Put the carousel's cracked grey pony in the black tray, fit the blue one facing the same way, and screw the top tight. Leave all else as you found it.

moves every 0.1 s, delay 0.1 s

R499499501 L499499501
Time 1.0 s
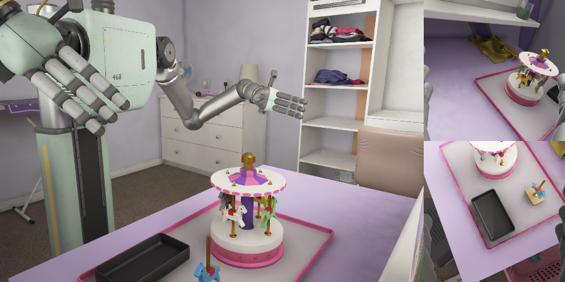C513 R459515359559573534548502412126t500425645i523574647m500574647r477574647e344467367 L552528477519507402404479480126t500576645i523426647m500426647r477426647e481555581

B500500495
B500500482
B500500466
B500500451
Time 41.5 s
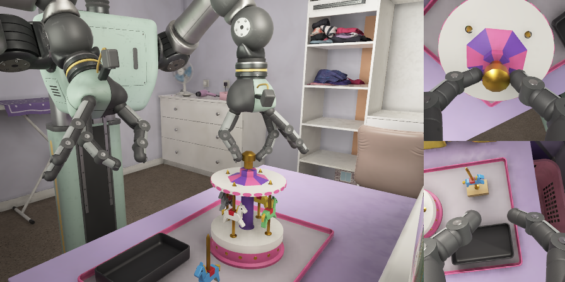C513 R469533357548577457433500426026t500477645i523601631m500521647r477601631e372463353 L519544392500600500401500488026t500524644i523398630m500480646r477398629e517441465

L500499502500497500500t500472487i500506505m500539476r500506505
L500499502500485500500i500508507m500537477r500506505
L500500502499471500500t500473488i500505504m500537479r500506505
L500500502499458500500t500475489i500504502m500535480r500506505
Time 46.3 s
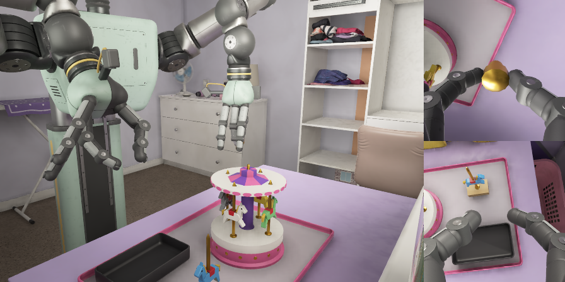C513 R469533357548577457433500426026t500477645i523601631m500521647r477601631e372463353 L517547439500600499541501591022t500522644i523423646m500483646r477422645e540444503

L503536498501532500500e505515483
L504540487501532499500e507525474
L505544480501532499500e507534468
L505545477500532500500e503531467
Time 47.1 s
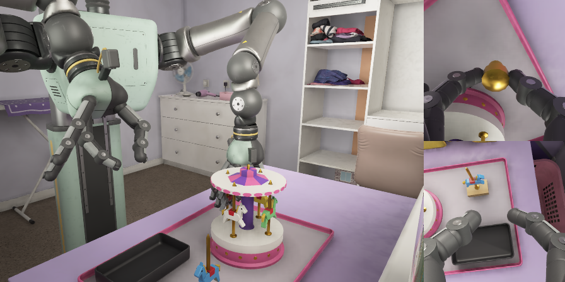C513 R469533357548577457433500426026t500477645i523601631m500521647r477601631e372463353 L521582427500600500597500523022t500522644i523423646m500483646r477422645e543465485

L500512500
L499510501t500486495m500521491
L500506501t500495499m500507498
Lt500501500m500500501
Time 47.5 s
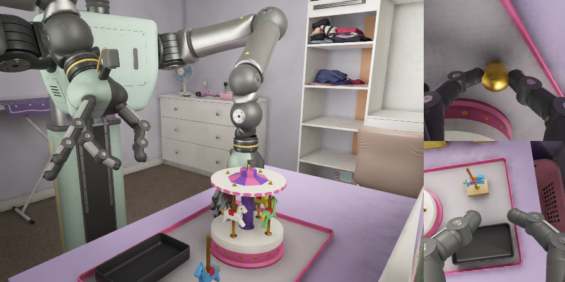C513 R469533357548577457433500426026t500477645i523601631m500521647r477601631e372463353 L521587427500600500598500520022t500522644i523423646m500483646r477422645e543470483

Lm500499500
Lt500501500
Lt500501500m500500499
Lt500503500m500498500
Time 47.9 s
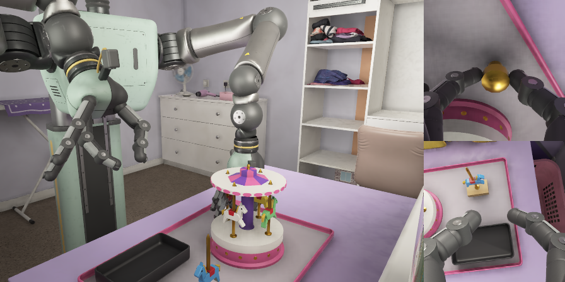C513 R469533357548577457433500426026t500477645i523601631m500521647r477601631e372463353 L521588427500600500598500520026t500524644i523423646m500480646r477422645e543470483

Lt500505500m500496500
Lm500496500
Lt500502500i500491495m500496500r500491495
Li500486492m500497500r500486492
Li500481488r500484491
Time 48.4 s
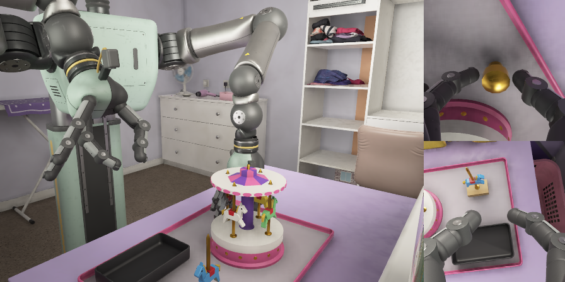C513 R469533357548577457433500426026t500477645i523601631m500521647r477601631e372463353 L521588427500600500598500520034t500528645i523421645m500477646r477421645e543470483

Li500485490m500498500r500485490
Li500489492r500489491
Li500493494r500494495
L500498501t500502500m500497500r500497498
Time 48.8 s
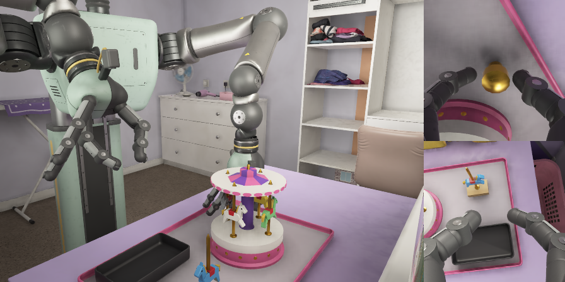C513 R469533357548577457433500426026t500477645i523601631m500521647r477601631e372463353 L521588427500600500598500520036t500528645i523402633m500474646r477403634e543470483

L500490501t500505500i500497498m500495500
L499479501500503499500r500496496
L498467500499514497500
L497460499498527494500
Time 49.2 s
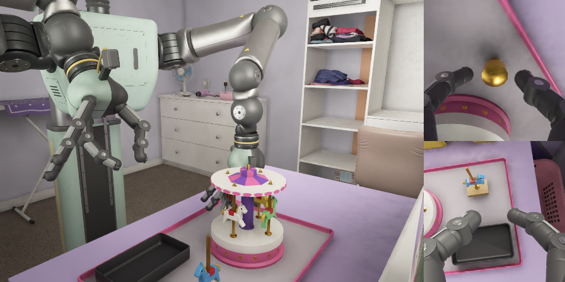C513 R469533357548577457433500426026t500477645i523601631m500521647r477601631e372463353 L521584427500600500598500518043t500531645i523397629m500470646r477400632e543468484

L497456499497538490500e489462506
L498455499498544488500e486459507
L498455498500546487500e484461507
L497457497502546486500e482464505
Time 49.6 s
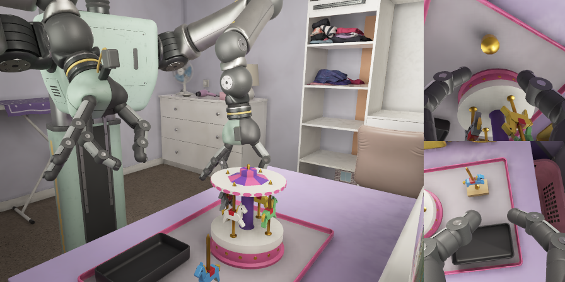C513 R469533357548577457433500426026t500477645i523601631m500521647r477601631e372463353 L521565426511599492593487467046t500533645i523397629m500469646r477397629e539452487

L496460493503546484500e480467501
L495466489505545483500e479472496
L493472483507545482500e476477487
L492480476508544481500e473481479
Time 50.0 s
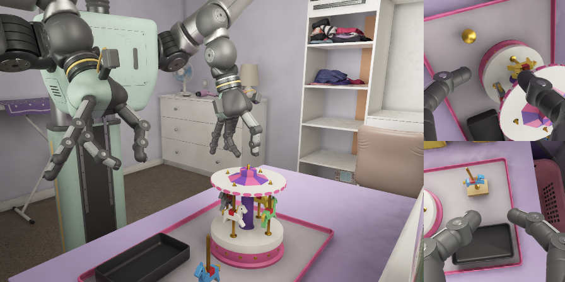C513 R469533357548577457433500426026t500477645i523601631m500521647r477601631e372463353 L520549422525595483546473416046t500533645i523398629m500469646r477397629e531437489

L491487469509543480500
L490493464511542479500
L488497462512540479500
L489500464512536480500
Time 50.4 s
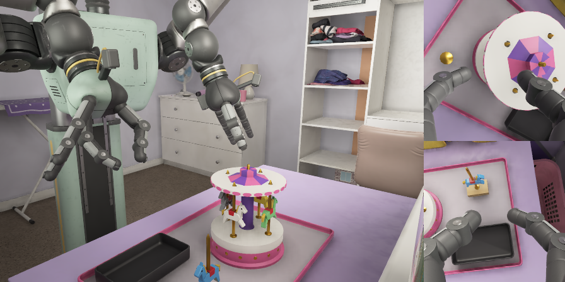C513 R469533357548577457433500426026t500477645i523601631m500521647r477601631e372463353 L516542409538589474477482404046t500533645i523398629m500469646r477397629e518431477

L492500474509526485500e472500474
L495499484505517490500
L498499494502508495500
hold
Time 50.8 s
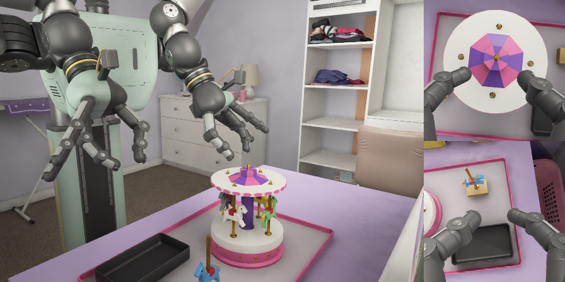C513 R469533356548577457433500426026t500477645i523601631m500521647r477601631e372463353 L513542396546583468439504421046t500533645i523398629m500469646r477397629e506430466

hold
hold
L504506499500498500500
L508513497500496500500
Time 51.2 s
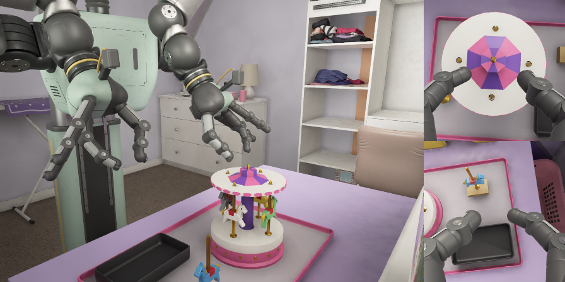C513 R469533357548577457433500426026t500477645i523601631m500521647r477601631e372463353 L513543396547582468437505422046t500533645i523398629m500469646r477397629e505431465

L509515497
L507512497499498500500e509516492
L506511498e512517494
L506509499e512515496
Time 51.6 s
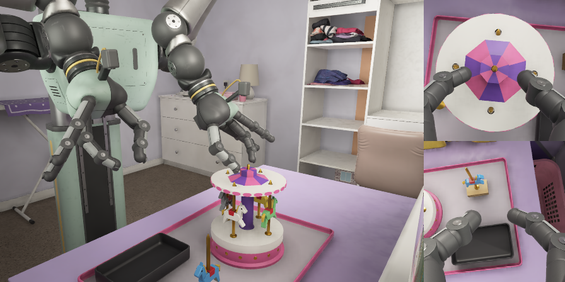C513 R469533356548577457433500426026t500477645i523601631m500521647r477601631e372463353 L516548394548582470441505420046t500533645i523398629m500469646r477397629e507436462

L504505500e507509497
Le502504498
hold
Lt500499500m500501500
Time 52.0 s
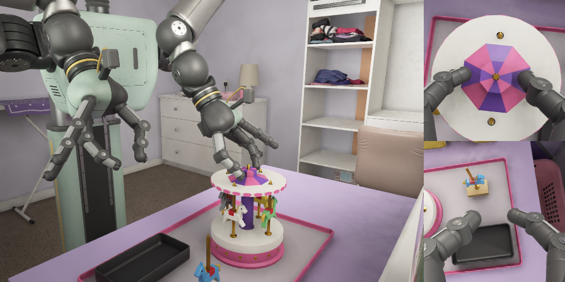C513 R469533357548577457433500426026t500477645i523601631m500521647r477601631e372463353 L518551393548582470441505419046t500533645i523398629m500469646r477397629e510440461

Lt500496500m500504500
hold
Lt500496500m500504500
Lt500496500m500504500
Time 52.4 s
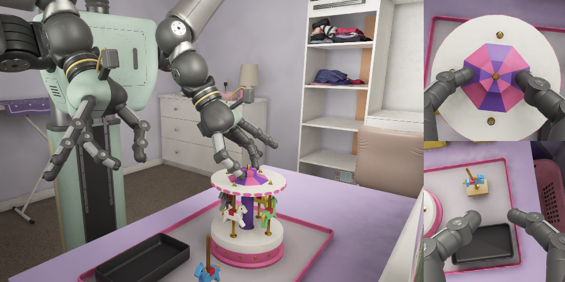C513 R469533357548577457433500426026t500477645i523601631m500521647r477601631e372463353 L518551393548582470441505419040t500530645i523398629m500472646r477397629e510440461

Lt500496500m500504500
Lt500496500m500504500
Lt500496500m500504500
Lt500496500m500504500
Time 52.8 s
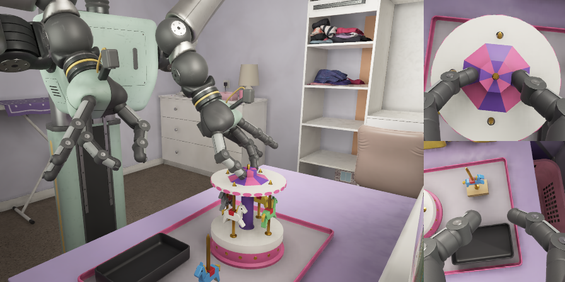C513 R469533357548577457433500426026t500477645i523601631m500521647r477601631e372463353 L518551393548582470441505419032t500526645i523398629m500476646r477397629e510439461

Lt500496500m500504500
Lt500499500m500501500
Lt500496499i500501501m500506498r500502502
Lt500492498i500504504m500512496r500505504
Lt500490497i500506505m500516495r500506505
L500498501i500507506m500514495r500506505
L500494501t500489496i500506505m500515495r500506505
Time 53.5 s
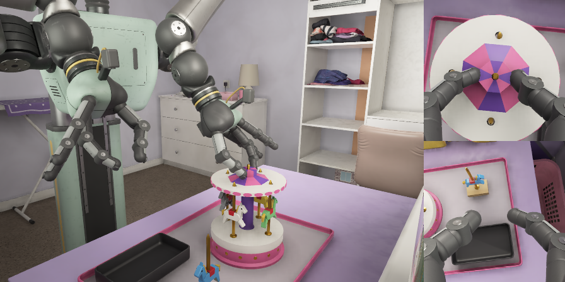C513 R469533357548577457433500426026t500477645i523601631m500521647r477601631e372463353 L518551393548582470441505419027t500524645i523401632m500480646r477401632e510439461

L500489501i500506505r500506505
L499486502i500506505r500507505
L499486502t500489497r500507504
L500487502i500503502r500507504
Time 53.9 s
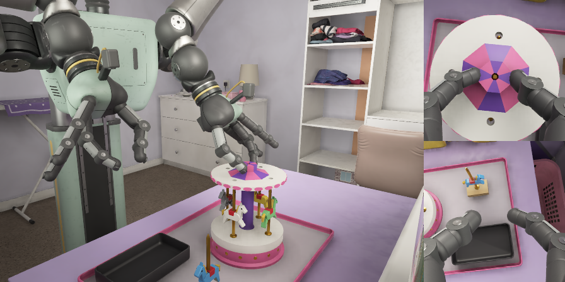C513 R469533357548577457433500426026t500477645i523601631m500521647r477601631e372463353 L517548393548582470441505420026t500523644i523408638m500480646r477408638e510437462

L500487501r500507504
L500486501r500507504
L499487502
L500492502
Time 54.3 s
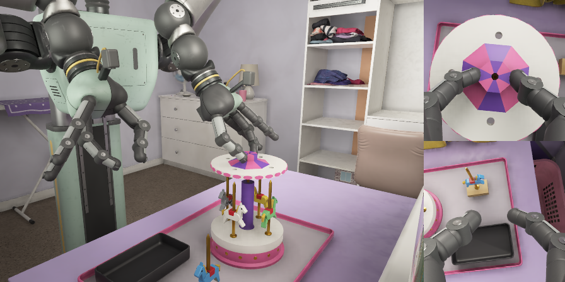C513 R469533357548577457433500426026t500477645i523601631m500521647r477601631e372463353 L518542393548582470441505420026t500523645i523413641m500480646r477416642e510434465

Lr500503501
hold
hold
R505501509e511493501 L505494509r500502501
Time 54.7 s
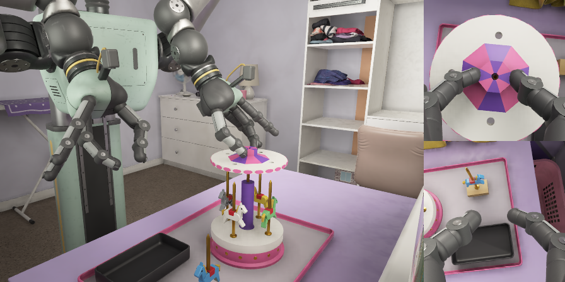C513 R469533357548577457433500426026t500477645i523601631m500521647r477601631e372463353 L518541393548582470441505420026t500523645i523413641m500480646r477421645e510434466

R512503518e525484503 L511490518
R521505530499499500500e544476508 L519490528500500500500
R527508538499498501500e556474512 L523493534
R529510541e560479516 L524495535e528502532
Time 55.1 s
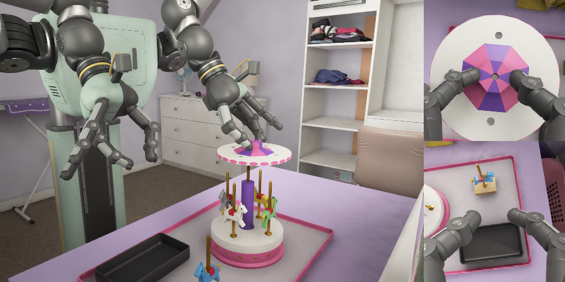C513 R474535363548576457433500425026t500477645i523601631m500521647r477601631e383457354 L522538400548582470441505420026t500523645i523413641m500480646r477423645e514431473

R529510541500499501500e562478523 L524497535e531507534
R528510540500498501500e559483527 L524498535e529509536
R528510540499498500500e557490529 L523497535e530513539
R528510541499498500500e554489535 L522497534e526513538
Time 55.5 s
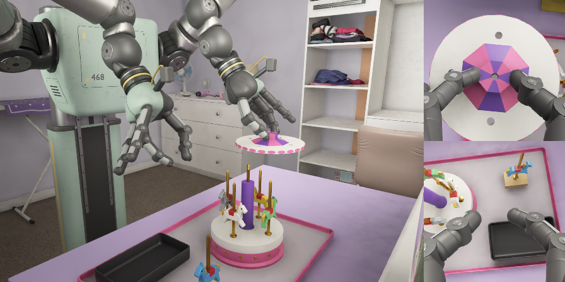C513 R486539380548577457435498424026t500477645i523601631m500521647r477601631e409447364 L533536414548582469441505420026t500523645i523413641m500480646r477423645e526432488

R528509540e549492537 L520498530
R526508537500499500500e542500532 L514498522
R522509534500499501500 L508498514
R516506523500499500500 L502498506
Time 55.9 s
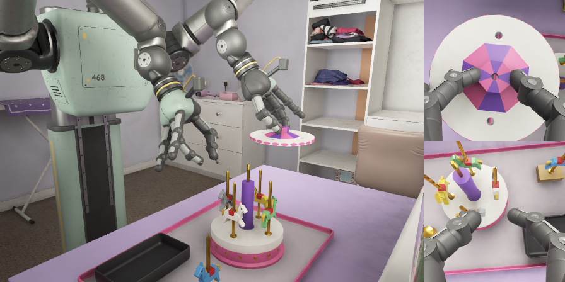C513 R499544397548577457437497423026t500477645i523601631m500521647r477601631e431444379 L542536427548582469441505420026t500523645i523413641m500479646r477423645e534436503

R509504514500499500500 L499499501
R503501506
hold
hold
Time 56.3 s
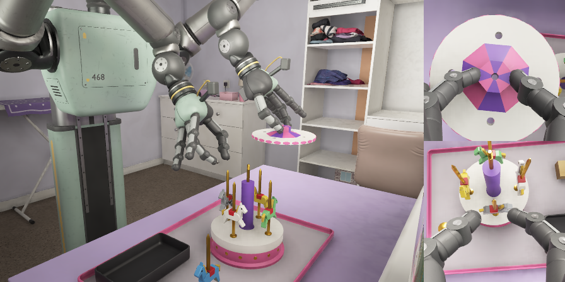C513 R504546404548577458437496422026t500477645i523601631m500521647r477601631e439446385 L543536428548582469441505420026t500523645i523413641m500479646r477423645e535436505

hold
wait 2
R497499499 L498498499
R497499498
hold
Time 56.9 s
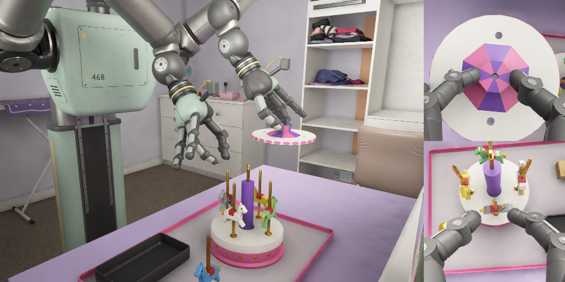C513 R504546404548577458437496422026t500477645i523601631m500521647r477601631e439446385 L543536428548582470441505420026t500523645i523413641m500479646r477423645e535436505

hold
R499500500i500502498m500499500r500502498
R500503499500499500500t500504500m500497500
R502507497t500503499i500501499m500495499r500501499
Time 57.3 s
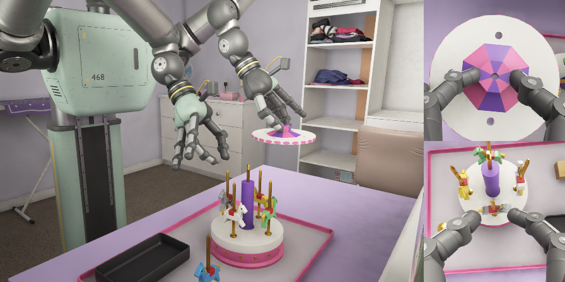C513 R504546403548577458437497422026t500477645i523601631m500521647r477601631e438446385 L542536428548582470441505420026t500523645i523413641m500479646r477423645e535436505

R505512494500498499500t500501500i500502498m500499500r500502498
R507515493t500501500i500502498m500498500r500502498
R505515495t500504499i500500499m500494498r500500499
R503513497t500501500i500502498m500499500r500502498
